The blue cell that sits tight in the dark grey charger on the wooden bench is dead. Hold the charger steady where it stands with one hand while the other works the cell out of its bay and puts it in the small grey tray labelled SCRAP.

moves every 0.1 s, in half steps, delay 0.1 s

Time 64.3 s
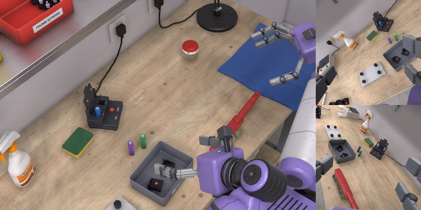C551 R567743485409540487478481596128e676774529 L507733399437555555577534554128e503753315

hold
R500494500 L500494500
R502480499e496486502 L502482499e496484506
R502464499e494472501 L503466496e494470507
R502452499501500502500e496458500 L502452499501500502500e498458505
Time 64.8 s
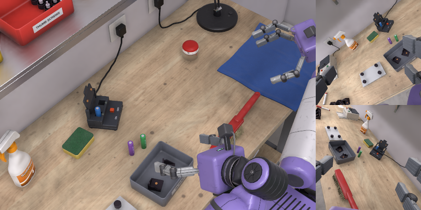C551 R567740485409540487478481596128e675773529 L507730399437555555577534554128e503751316

R502454499e499458498 L500454500e500458504
R500458500e499460498 L500458500e501460502
R498458501e499458498 L500458500e502460499
R500462500e501460497 L500460500e502460499
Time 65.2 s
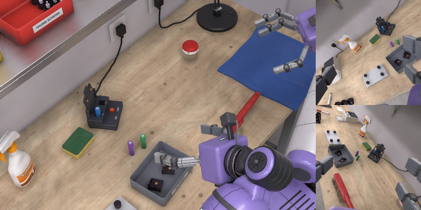C551 R567730485409539487478480595128e675763529 L507720399437554555577534554128e503742317

R500464500e501464497 L500464500e500464500
R498474501e499472498 L499474503e497472499
R496490502499500498500e497488499 L497490504499500498500e495486503
hold
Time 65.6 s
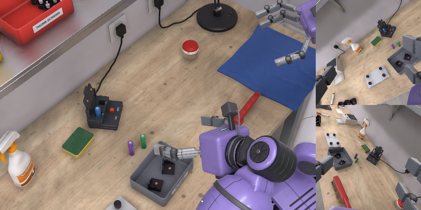C551 R567723485409539487478480595128e675756528 L507713399437554555577534554128e503734316

hold
hold
hold
hold
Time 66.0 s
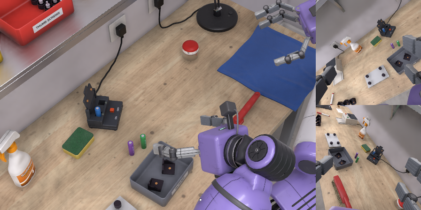C551 R567724485409540487478481596128e675755528 L507713399437555555577534554128e502733317

Re491504504
Re480512509
Re473518513
R495500504500500500460e472514511 L495500503
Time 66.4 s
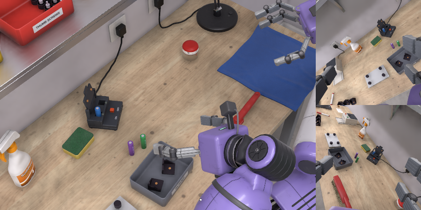C551 R567723485409540487478481596128e673757529 L507713399437555555577534554128e503733317

R476500516502498499460 L475500518501504497500
R454500528504494498460 L456502534500510496500
R431504537506490495500 L437512549499512494500
R417508544507490497460 L427520561501514493500
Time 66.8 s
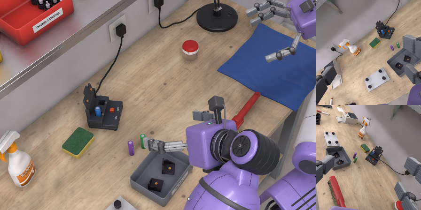C551 R560724489410542484474479594119e669756531 L500714405441557558580532550128e502735317

R413514545507490497460 L428530563501516493500
R413522541507490497460e449480518 L432540563501516493500e495518503
R413526536506490499464e416518528 L437548563503516492500e496522500
R410534534506490499500 L439554564503516492500
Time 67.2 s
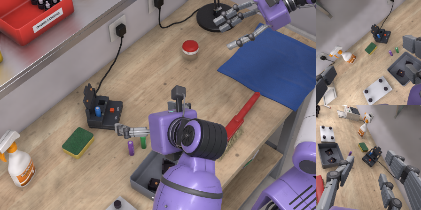C551 R541727498414546479465475590052e663746532 L485721418452561563587527541128e501738317

R410540529507490497500 L442560560504516494500
R411540522508488498500 L446560559504516494500
R413546517508488498500 L450566559504518494500
R415550518508490498500 L453568560504518494500
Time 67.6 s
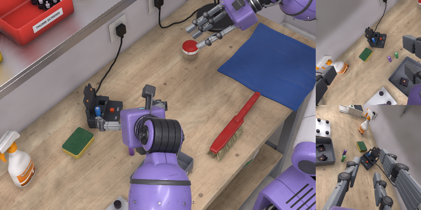C551 R521736504417549474456471585035e642753537 L472735432464563569593521530128e500740318

R416552515505490497500 L455570559501516493500
R421554511505490497500 L460570556501516493500
R428550507506490499500 L466564549504514494500
R438546505506490499500 L469558541504512494500
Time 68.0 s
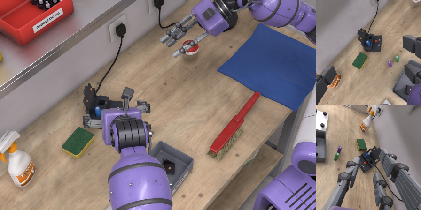C551 R503748507421553469448469580035e624760537 L463750445476564573597515518128e502728320

R442544503506492499500 L469554541505512496500
R439548502506492499500 L469556543503512496500
R438550500504492498500 L469560543502512495500e480480565
R437550498504492498500 L472562544504512494500e475490569
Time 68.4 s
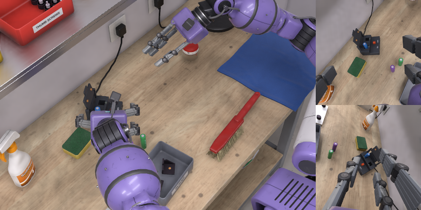C551 R490758507424555466442466574035e612764534 L457763454485564575599511510128e504711331

R439552498506492499500 L476564547504512494500e471508569
R438556494506490499500 L474568548502514495500e464526570
R432560492505488497500 L473574550504514494500
R429564489505488497500 L473576555504514494500
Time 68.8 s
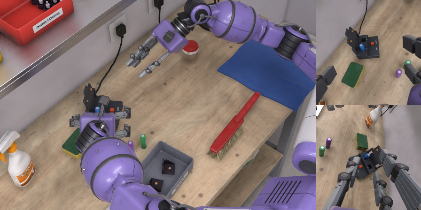C551 R476770506428557462436464568035e600768530 L451777464496564577600506499128e498712347

R430568487506490499500 L475582556504514494500
R431566484504492500500 L481578558504514494500
R436560481504494500500 L486574555502510495500
R445554482503496501500 L491564551503506496500
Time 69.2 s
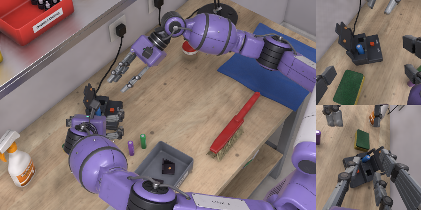C551 R461784503432560458430463561035e585771521 L445794476508563578599501489128e491724364

R459538484503498501500 L497548541e490548540
R474524488 L499530527e492542515
R489508492 L501512511e496522500
R499504498 Le496508497
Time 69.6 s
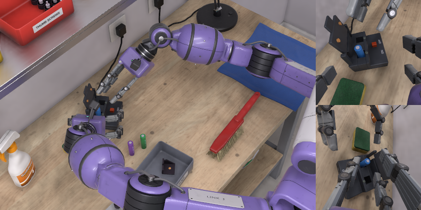C551 R453792500433560457429462559035e576773514 L444804483510562578599500487128e488735374

L501496502
hold
hold
hold
R500496500 L500496500
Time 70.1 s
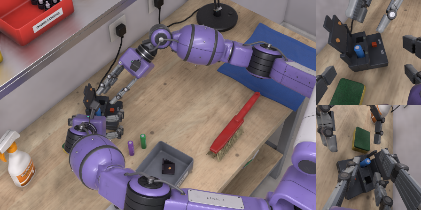C551 R453792500432560458429462559035e576773514 L445804484510562578599500487128e488736374

Re497504504 Le499504498
Re496512506 L500498500e497508495
Re494518507 Le498512492
Re495516509 Le498514492
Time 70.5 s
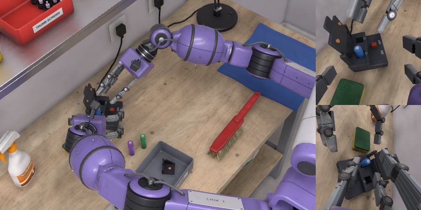C551 R453792500433561458429462559035e576775515 L445804484510562578599500487128e488737373

Re495518509 Le498516492
Re494518507 Le499516494
Re494518507 L500498500e499516494
R500500500e495516504 L500502500e500516496
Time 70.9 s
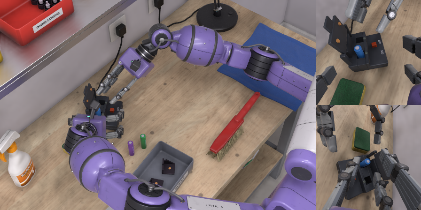C551 R453792500432560458429462559035e575778517 L445803483510562578599500487128e488740371

R500502500e497512504 L500502500e499512498
Re496506502 Le500508500
hold
hold
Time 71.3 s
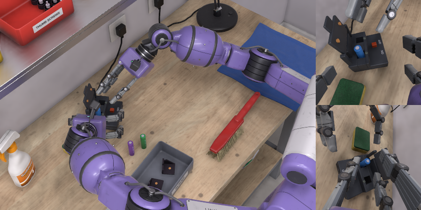C551 R453792500432560458429462559035e574781518 L445804484510562578599500487128e487743370

hold
hold
R488518499497500499487 L498522514510502502500
R478534495 L495544527520504504500
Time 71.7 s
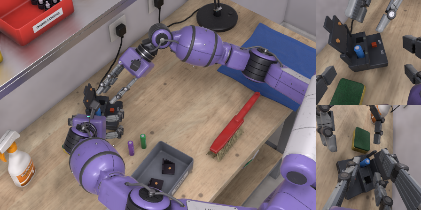C551 R453792500432560458429462559035e574781518 L445804484510562578599500487128e487743370

R468540488 L495552531
R466534485500502500500 L498540534
R473524484 L506526531
R478520486e490502487 L505518520501500502463e495530509
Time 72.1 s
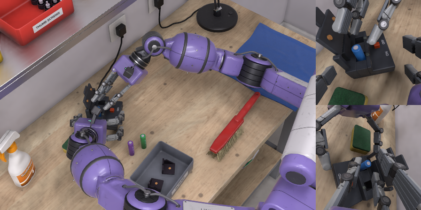C551 R447799498433560457429463560022e569783513 L444812490511555583599503485128e486751375

R483516488e487502486 L500510509e496526497
R488512493 L498506501
R494502496
hold
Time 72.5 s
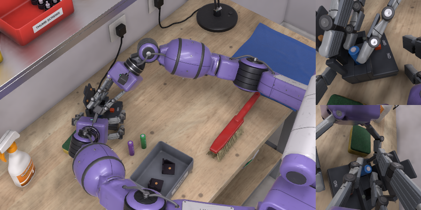C551 R443802495432560457429463560022e566783510 L444815493510554583599504485127e485755376

hold
R498500501500500500486
hold
hold
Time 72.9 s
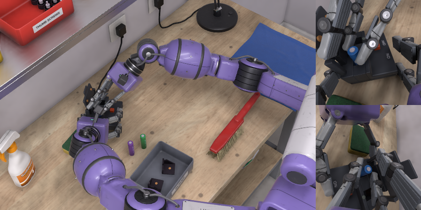C551 R443803495432560457429463560022e566784509 L445815493510555583599504485101e485756376

hold
hold
hold
hold
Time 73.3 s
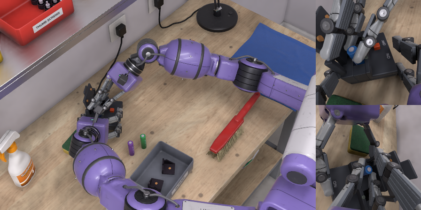C551 R443803495432560457429463560015e566783509 L445815493510555583599504485101e485756377

hold
R500496500
R500490500
R500482500
R500476500
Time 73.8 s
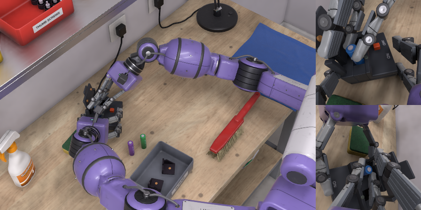C551 R443801495432560457429463560015e566783509 L445815493510555583599503485101e485756377

R500468500
R500462500
R500466500
R500474500
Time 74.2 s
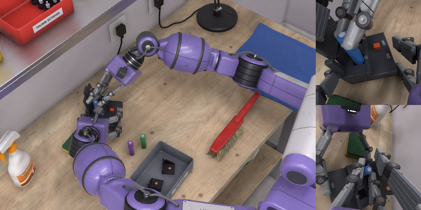C551 R442794495432560457429463560015e565779510 L445815493510555583599503485101e485756377

R500486500
hold
hold
hold
R502474499500504500500 L500500500500500500527
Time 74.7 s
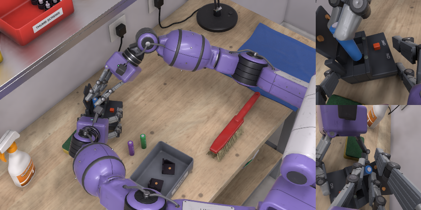C551 R443791495432560457429463560015e565777510 L445815493510555583599503485101e485756377

R503444501502506499500
R504416498503508501500
R506406493502510499500
R511406473502512499500
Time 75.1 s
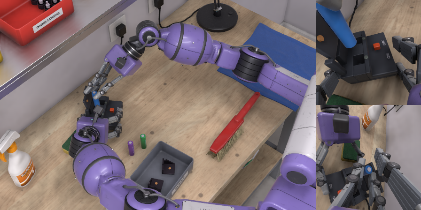C551 R443781495431560461432462563015e565771511 L445815493511555583599503485101e485756377

R520418453503512501500 L498498496
R537448434503512501500 L497484479
R555474425501512502500 L491466458
R565500421500512500500 L485450436e505462445
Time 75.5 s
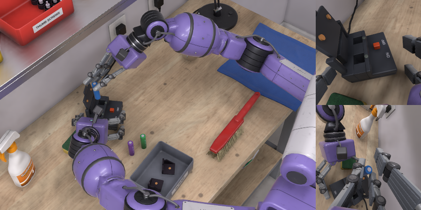C551 R448764486427561469438461568015e568763514 L444814491511555583599503485128e485755375

R568516424500510500500e530520526 L483444422e509460434
R568532428500510500500 L480444421e510468436
R567540431500510500500 L479452426
R567544435502510499500 L483460444
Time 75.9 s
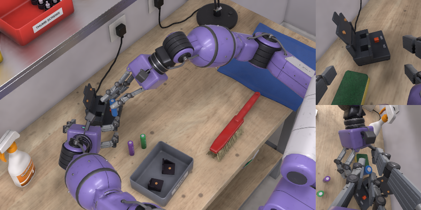C551 R463766469424560477446459574015e576767520 L441802475510555583599504486128e487747361

R567550435502510499500 L490474460
R566552438500512500500 L496486482
R564554439500512500500
R560554443502508499500
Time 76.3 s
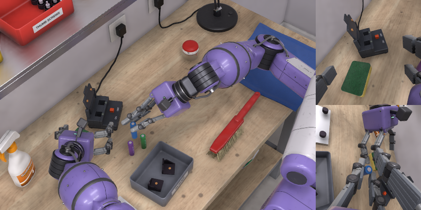C551 R478776455421560485453458578015e578772522 L438796466510555583599504485128e488745355

R551550449502506499500
R539540460499504498500 L500500500
R527528472
R514516487
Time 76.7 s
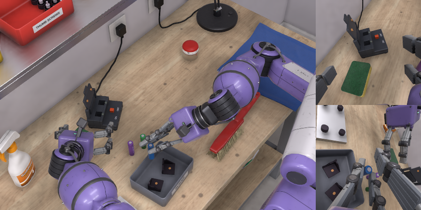C551 R489787444420559489458458580015e577778520 L438796466511555583599503485128e488745355

R505506496
hold
hold
R496522500501500493500
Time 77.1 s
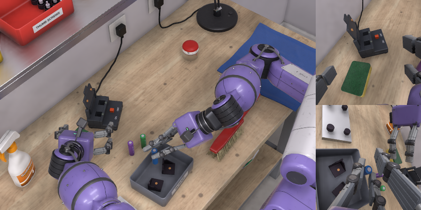C551 R491789442421560489457458580015e576779520 L438796466510555583599503485128e488745355

R494546501501500488500
R496558500
R498556501
R501546502e509524500
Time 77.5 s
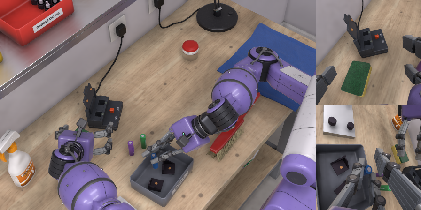C551 R490797442424564489455460580015e576782519 L438796466510555583599503485128e488745355

R500536500
R500524500
R500514500
hold
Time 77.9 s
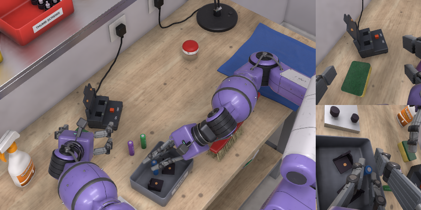C551 R490805442424564489455460580015e578787519 L438796466510555583599503485128e488745355

hold
R500500500
hold
R500500500502500499515
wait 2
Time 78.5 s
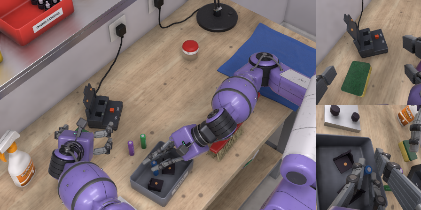C551 R490806442424564490455460580015e578788519 L438796466510555583599503485128e488745355

hold
hold
hold
R503498501
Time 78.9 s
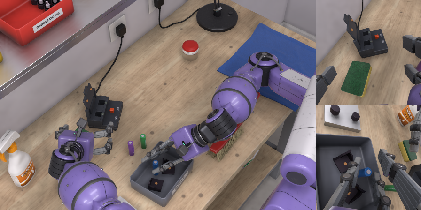C551 R490806442424564490455460580030e578787519 L438796466510555583599503485128e488745355

R512490501
R524480504
R536470505
R547460507500500500540
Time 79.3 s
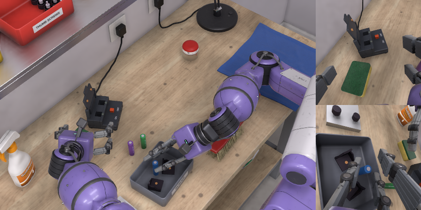C551 R492804443424564490455460580030e579786520 L438796466511555583599503485128e488745355

R563446508
R575436509
R568444508
R550458507e518464514
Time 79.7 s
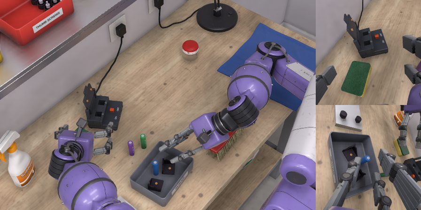C551 R506792444424564490455459580036e583779525 L438796466511555583599503485128e488745355

R524478504e511476508
Re504488503
hold
hold
